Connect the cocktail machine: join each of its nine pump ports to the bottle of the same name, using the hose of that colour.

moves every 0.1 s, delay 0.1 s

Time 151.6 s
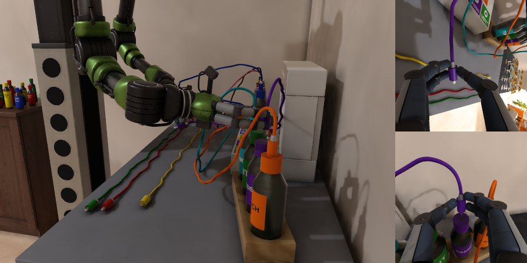C516 R532533396592510463464492407011t500485645i512513646m488514647e429507471 L487565508538570440496436423010t500499644i512472646m488471647e415497612

hold
hold
hold
hold
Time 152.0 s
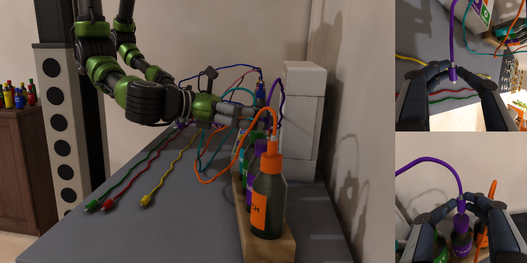C516 R532533396592510463464492407011t500485645i512513646m488514647e429507471 L487565508538570440496436423010t500499644i512472646m488471647e415497612

hold
hold
hold
hold
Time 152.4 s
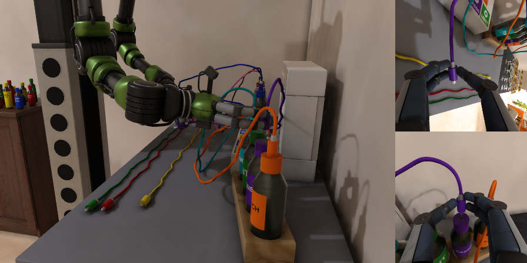C516 R532533396592510463464492407011t500485645i512513646m488514647e429507471 L487565508538570440496436423010t500499644i512472646m488471647e415497612

hold
hold
hold
hold
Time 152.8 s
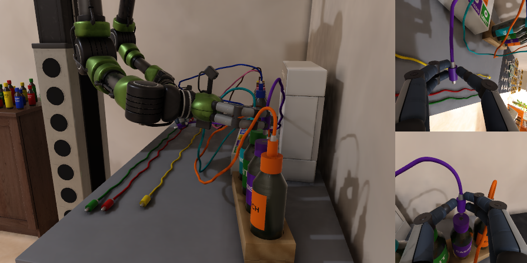C516 R532533396592510463464492407011t500485645i512513646m488514647e429507471 L487565508538570440496436423010t500499644i512472646m488471647e415497612

hold
hold
hold
hold
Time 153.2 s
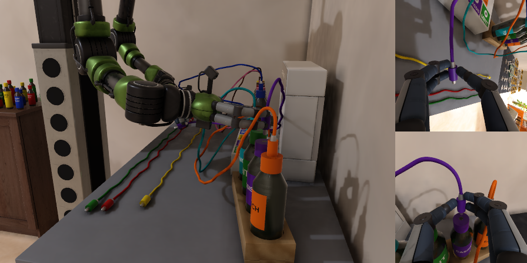C516 R532533396592510463464492407011t500485645i512513646m488514647e429507471 L487565508538570440496436423010t500499644i512472646m488471647e415497612

hold
hold
hold
L497500502502500502500
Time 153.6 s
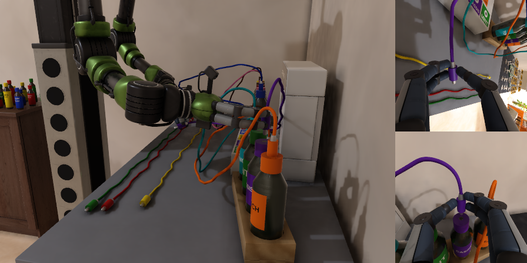C516 R532533396592510463464492407011t500485645i512513646m488514647e429507471 L487565508538570440496436423010t500499644i512472646m488471647e415497612

L493500504503500505500
L490500505504500507500
L487499507505499509500
L486499507506499509500
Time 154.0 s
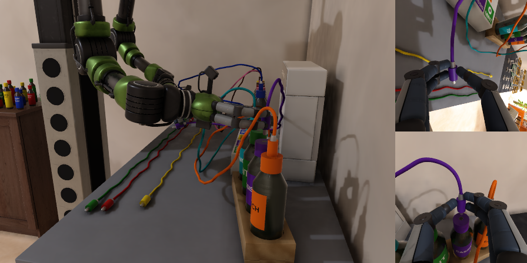C516 R532533396592510463464492407011t500485645i512513646m488514647e429507471 L486565509535573442499438421010t500499644i512472646m488471647e414497613

L486499508507499510500
L485499508507499510500
L486499508507498510500
Rt500509496i500493497m500492497 L486499507507498509500
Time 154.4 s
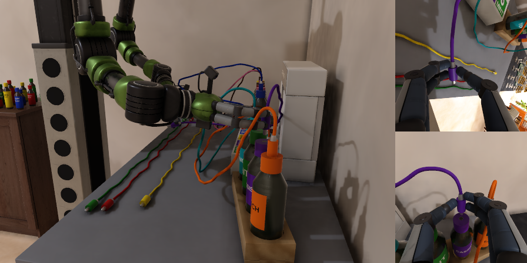C516 R532533396592510463464492407011t500485645i512513646m488514647e429507471 L481565512527581447506444417010t500499644i512472646m488471647e414496616

Rt500510496i500492497 L487499507507498509500
Rt500511496i500491497m500491497 L487500507507499508500
Rt500511496 L487500507506499508500
L488500506506499507500
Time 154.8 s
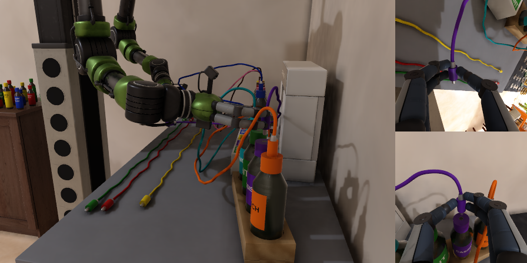C516 R532533396592510463464492407011t500485645i512512646m488514647e429507471 L477565514520586454512451414010t500499644i512472646m488471647e414495619

L489499505505498507500
Rt500509496i500493497m500492497 L492499504505498505500
Rt500508498i500494498m500493498 L494499504504499504500
L496499502
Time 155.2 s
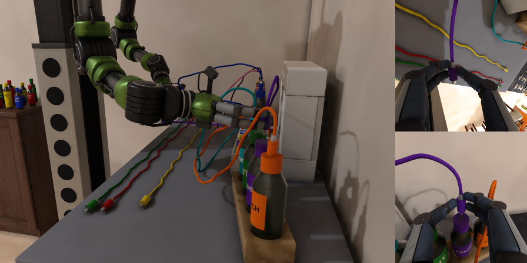C516 R532533396592510463464492407011t500485645i512512646m488514647e429507471 L474565516515590459517457411010t500499644i512472646m488471647e415494620

hold
Rt500508497
hold
hold
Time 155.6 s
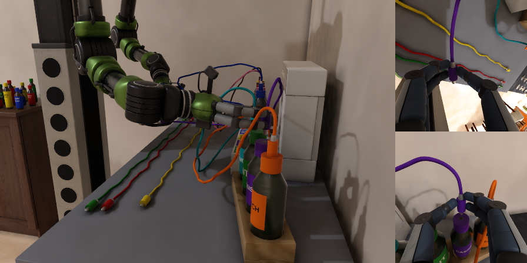C516 R532533396592510463464492407011t500485646i512513647m488514647e429507471 L473565516514591461518459411010t500499644i512472646m488471647e416494621

L495500500499499505500
L491501500498499510500
L486501500496498515500
L482501500495498519500
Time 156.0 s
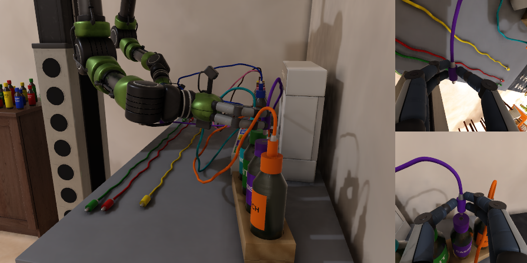C516 R532533396592510463464492407011t500485645i512513647m488514647e429507471 L472565516511591460520459411010t500499644i512472646m488471647e415494621

L478501500495498521500
L474500501494498523500
L471499501494498523500
L469498502494498524500
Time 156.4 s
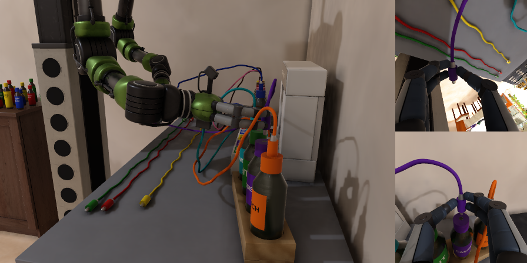C516 R532533396592510463464492407011t500485645i512513647m488514647e429507471 L466565516493589455530459414010t500499644i512472646m488471647e412494618

L470498503494498522500
L472498503495499520500
L476498503496499516500
L481498502497499512500
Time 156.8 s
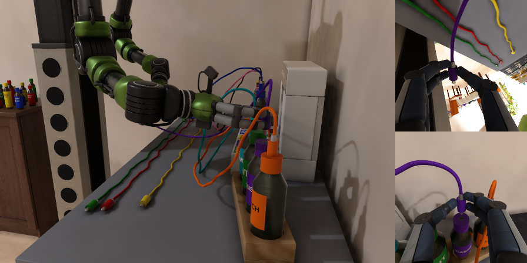C516 R532533396592510463464492407011t500485645i512513647m488514647e429507471 L456565516471581449542463417010t500499644i512472646m488471647e410493617

L487498502498499508500
hold
hold
hold
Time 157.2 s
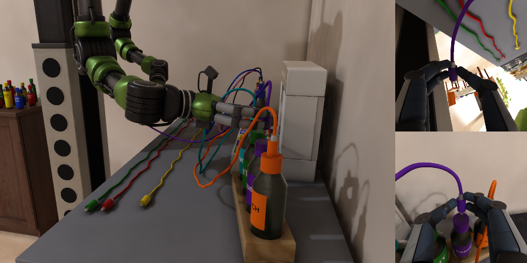C516 R532533396592510463464492407011t500485645i512513647m488514647e429507471 L452564517465577447546465418010t500499644i512472646m488471647e409493618

hold
hold
hold
L500500500
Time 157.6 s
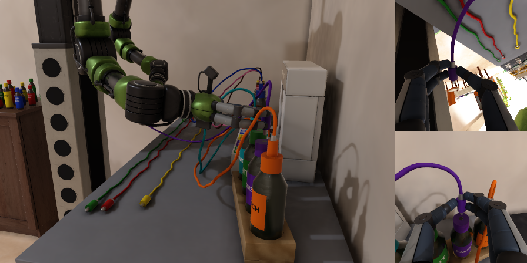C516 R532533396592510463464492407011t500485645i512513647m488514647e429507471 L451564517465577447546465418010t500499644i512472646m488471647e408493618

hold
hold
hold
hold
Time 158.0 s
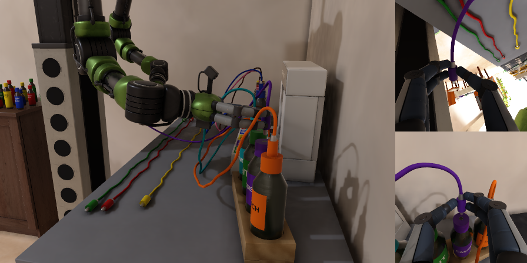C516 R532533396592510463464492407011t500485645i512513647m488514647e429507471 L451564517465577447546465418010t500499644i512472646m488471647e409493618

hold
hold
hold
hold
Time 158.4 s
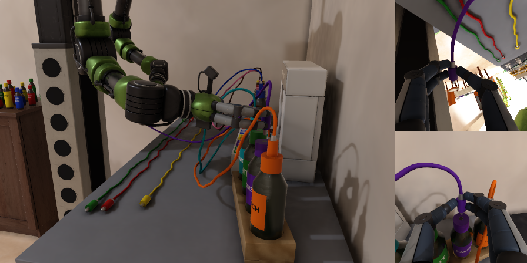C516 R532533396592510463464492407011t500485645i512513647m488514647e429507471 L451564517465577447546465418010t500499644i512472646m488471647e409493618

hold
hold
hold
hold
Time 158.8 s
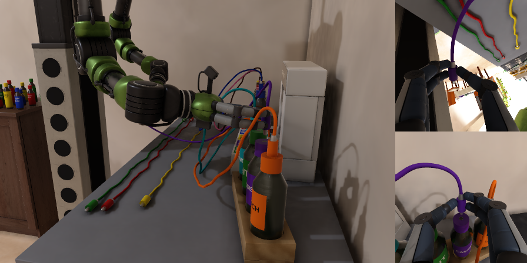C516 R532533396592510463464492407011t500485645i512513647m488514647e429507471 L451564517465577447546465418010t500499644i512472646m488471647e409493618

hold
hold
hold
hold
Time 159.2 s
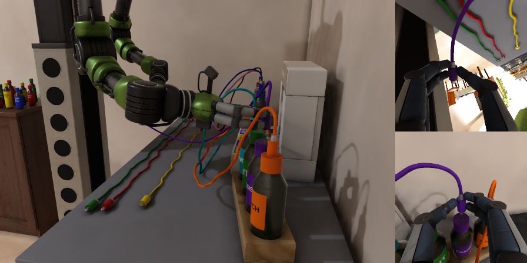C516 R532533396592510463464492407011t500485645i512513647m488514647e429507471 L451564517465577447546465418010t500499644i512472646m488471647e409493618

hold
hold
hold
hold
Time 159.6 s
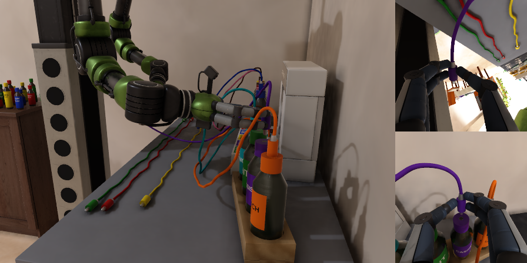C516 R532533396592510463464492407011t500485645i512513647m488514647e429507471 L451564517465577447546465418010t500499644i512472646m488471647e409493618

hold
hold
hold
hold
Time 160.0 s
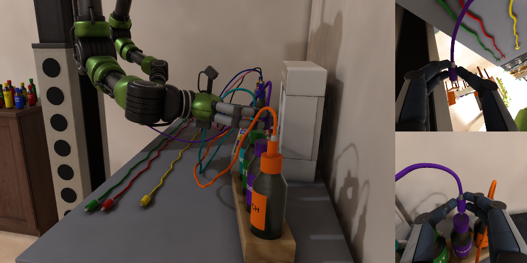C516 R532533396592510463464492407011t500485645i512513647m488514647e429507471 L451564517465577447546465418010t500499644i512472646m488471647e409493618

hold
hold
hold
hold
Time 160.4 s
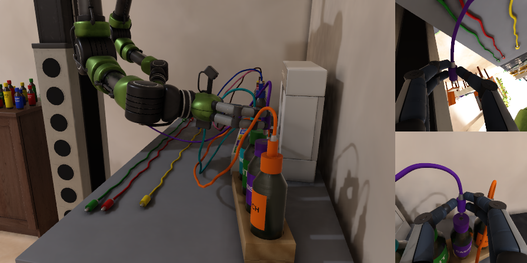C516 R532533396592510463464492407011t500485645i512513647m488514647e429507471 L451564517465577447546465418010t500499644i512472646m488471647e409493618

L506493498499500495500
L513486496497501490500
L520478493496501483500
L525472491496501479500
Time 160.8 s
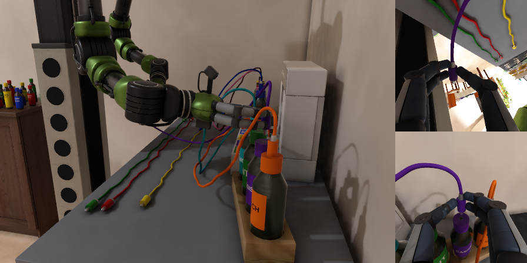C516 R532533396592510463464492407011t500485645i512513647m488514647e429507471 L454562516469578446544461419010t500499644i512472646m488471647e408492618

L529469490496501476500
L532466489495500475500
L533466489495500474500
L533466489495500473500
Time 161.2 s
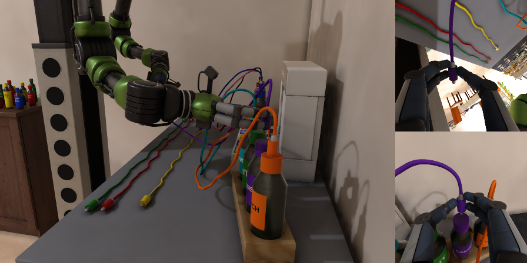C516 R532533396592510463464492407011t500485645i512513647m488514647e429507471 L462554513485581443533450420010t500499644i512472646m488471647e408492619

L533468488496501473500
L533469488497500473500
L533471488497500473500
L533473488497500473500
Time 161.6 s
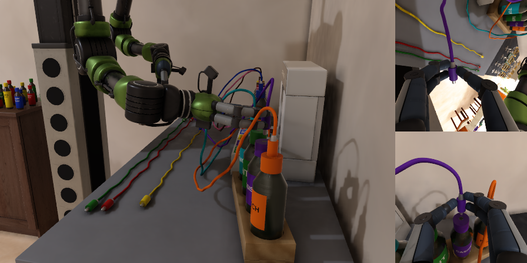C516 R532533396592510463464492407011t500485645i512513647m488514647e429507471 L474543509511579440515439422010t500499644i512472646m488471647e409492620

L533476487497500473500
L533478487498500473500
L533481487499499473500
L532484487499499473500
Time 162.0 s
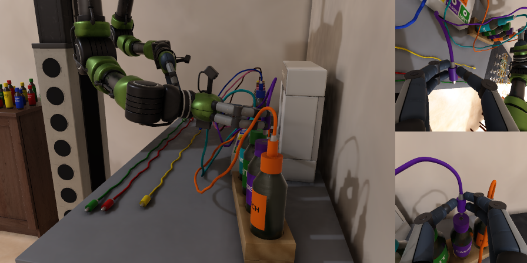C516 R532533396592510463464492407011t500485645i512513647m488514647e429507471 L485536505532571438497435424010t500499644i512472646m488471647e411494618

L532487487500499474500
L531491487500499475500
L531494486501499476500
L531498486501498477500
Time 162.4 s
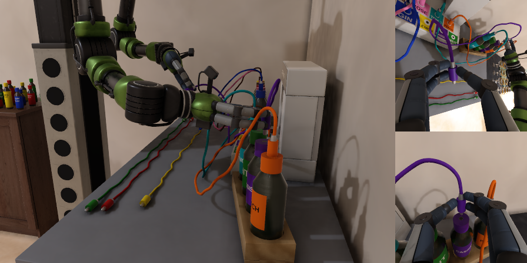C516 R532533396592510463464492407011t500485645i512513647m488514647e429507471 L495532501551560438480438424010t500499644i512472646m488471647e415496615

L532500486502498477500
L533504486504497477500
L536507485505497477500
L538510484507497477500
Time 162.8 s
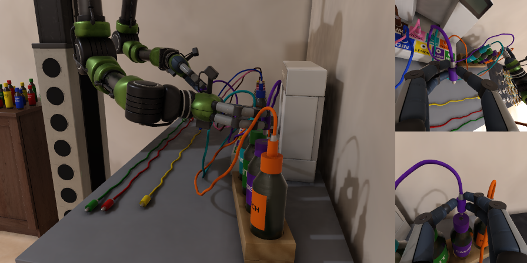C516 R532533396592510463464492407011t500485645i512513647m488514647e429507471 L505532497565548441468446422010t500499644i512472646m488471647e420500610

L539514484508497477500
L539517484509497478500
L538521484510497479500
L536525484511498480500
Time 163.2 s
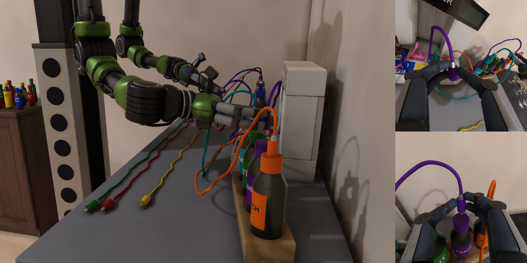C516 R532533396592510463464492407011t500485645i512513647m488514647e429507471 L518536492577535446460462417010t500499644i512472646m488471647e426504601

L532529485511498481500
L529532486512499482500
L526535487513500483500
L523538488513500484500
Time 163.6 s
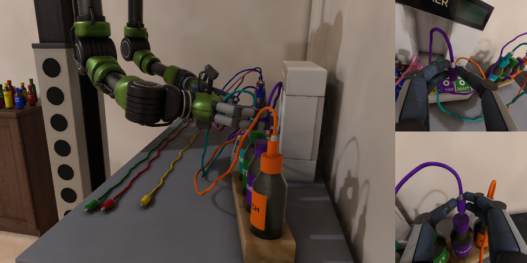C516 R532533396592510463464492407011t500485645i512513647m488514647e429507471 L528545487584525451455480413010t500499644i512472646m488471647e434506592

L521539489514500486500t500488493i500513497m500513497
L519540491513500487500t500487493m500514497
L517536492512501489500
L514533494511501491500t500486492i500514496m500515496
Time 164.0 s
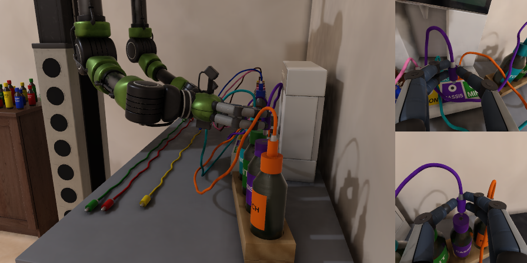C516 R532533396592510463464492407011t500485645i512513647m488514647e429507471 L535556484587519454454500411010t500499644i512472646m488471647e442507583

L510526495509501493500
L507520496507501495500t500485491i500515496
Lm500515496
hold
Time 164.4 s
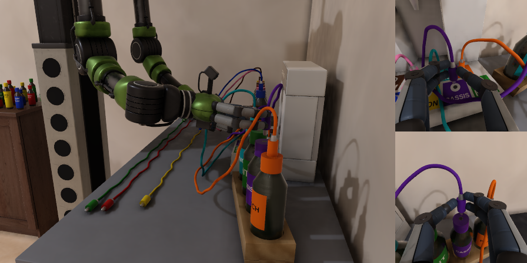C516 R532533396592510463464492407011t500485645i512513647m488514647e429507471 L539564482588516455453511412010t500499644i512472646m488471647e448507576

hold
hold
L500500501
hold
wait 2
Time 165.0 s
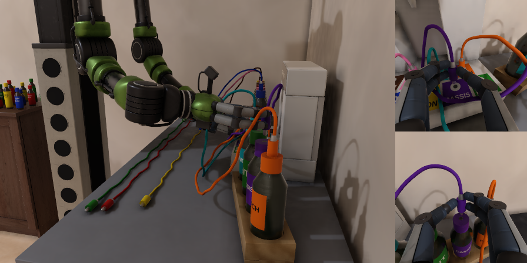C516 R532533396592510463464492407011t500485645i512513647m488514647e429507471 L539566482588516455453513413010t500499644i512472646m488471647e449507575

R500502501500500499500t500510496i500492497m500491497 L497504500497501496500
R500506502500500498500t500514494i500489495m500488495 L496507501494501493500
R500509502i500488495 L497510502493500493500
R500510502501500498500 L499511502
R499511501 L500511502
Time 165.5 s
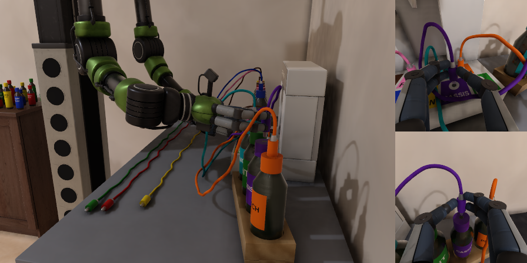C516 R532535396593509463464493407010t500486645i512512646m488514647e429507471 L538567482588510454453511413010t500499644i512472646m488471647e451507573

R499512501 L499513501499500499500t500483490i500516496m500517496
R499513501 L499513502m500517495
R499512501 L499513502
R499509501t500516493i500487495m500486495 L498510502t500484490
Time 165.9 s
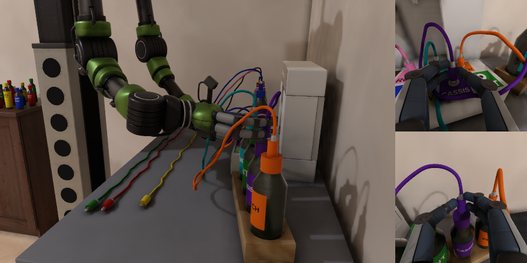C516 R533538396593508463464494407010t500486645i512512646m488514647e430507470 L539570482588507454453511412010t500498644i512472647m488471647e454506569

R500504501500500501500t500518492i500486494m500485494 L499505501
Rt500519491i500484493m500483493 L499503502
L499503502
hold
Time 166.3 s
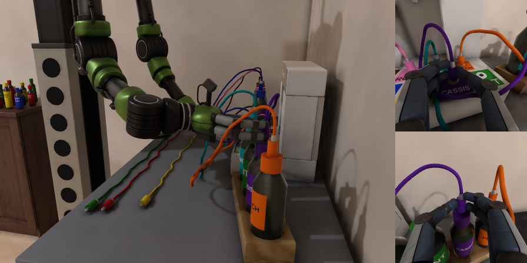C516 R532539396593508463464494407010t500486645i512512646m488514647e430507470 L539571482588506454453511412010t500498644i512472647m488471647e456506568

hold
hold
R500513501 L499514501
R499522501t500527485i500477489m500476489 L499523502t500476483i500524492m500525492
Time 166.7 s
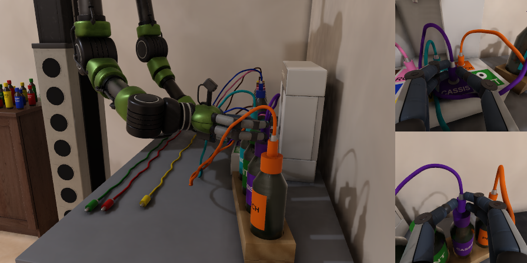C516 R532539396593508463464493407009t500486645i512512646m488514647e430507470 L539571482588506454453511412010t500498644i512472647m488471647e455506568

R500524501t500532480i500473486m500472486 L499525502t500472478i500529489m500529489
Rm500472485 Lt500472478m500530489
R502519500t500532480i500472485 Li500530489
R501517500
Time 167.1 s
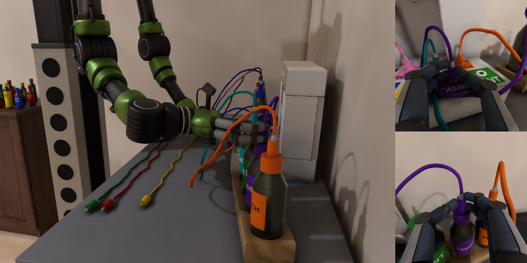C516 R532540397593505463464493407008t500487644i512513646m488514647e431507468 L539573481589504454454512412009t500496642i512472647m488470646e459504564

R501511500 L499512503
R501504501 L499505504
R500500500 L499501503
R500497500 L499498503
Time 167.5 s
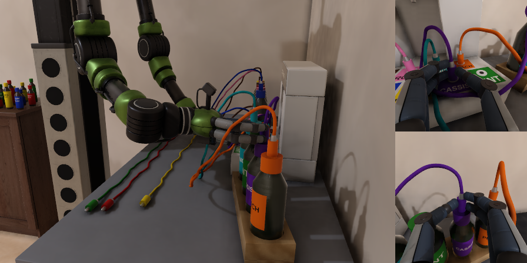C516 R532540397593506463464493407008t500487644i512513646m488514647e431507468 L539573481589505454454514412009t500496642i512471647m488470646e458505565

R499496500 L498497503
hold
R499497501
Rt500530482i500474487m500473487
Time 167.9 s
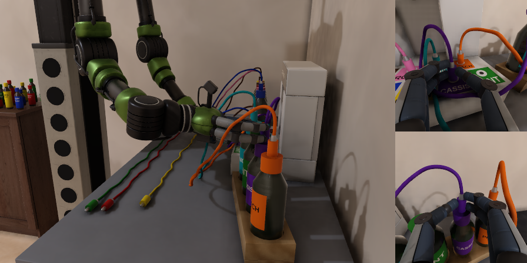C516 R532540396593509463464493407008t500487644i512512646m488514647e430508470 L539572482588507454453512413008t500497642i512472646m488471646e455506569

Rt500525487i500478490m500478490
Rt500526486i500477489m500477489
Rt500527484m500476488 Lt500474480
Rt500520490i500483492m500482492 Lt500488491i500520494m500521494
R499498501t500505497i500496497m500495497 L497499503t500519502i500502499m500503499
R498498501t500494501i500505500m500504500 L493498504t500540503i500489500m500491500
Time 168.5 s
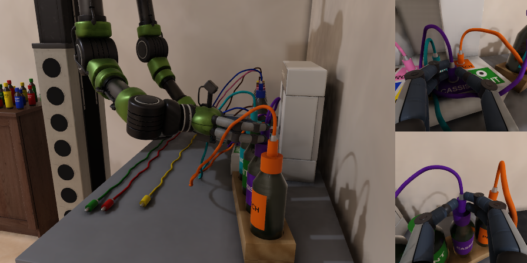C516 R533540396593509463464494407009t500487644i512512646m488514647e430507470 L539572482588508454453511412009t500497643i512472646m488471647e455506569

R496498502t500493501i500507500m500505499 L488496506500500501500t500540503i500485500m500487500
R493497503t500493502i500507501m500505500 L482496509500500502500t500539499m500486500
R489498505500500501500i500504500 L478494512501501503500t500525497i500494500m500489499
R484496507501500502500t500499500i500501500m500501500 L475492515502502505500t500517497
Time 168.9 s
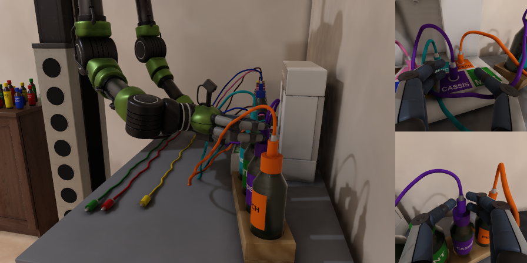C516 R532539396593508463464494407020t500481645i512518646m488518646e430507470 L536571483588508454453511413059t500538646i512461646m488462647e452506571

R480494509502500504500 L472491516503503506500t500499501m500495500
R475492511502500506500 L472490516503503506500t500492502
R472490512503500508500 L474490515504503506500t500490502m500499500
R470490513504500510500 L476491514504503507500m500503500
